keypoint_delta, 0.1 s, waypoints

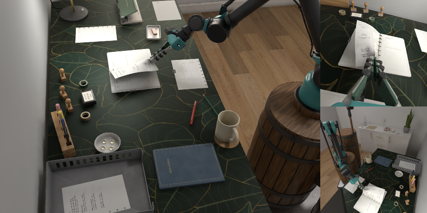R 1 1029 1310, -73 67 -14, -18 1 98, 1. Camera 1109, 2 72 70, 100 -3 0

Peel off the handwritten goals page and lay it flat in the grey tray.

R495490504499500506500500497
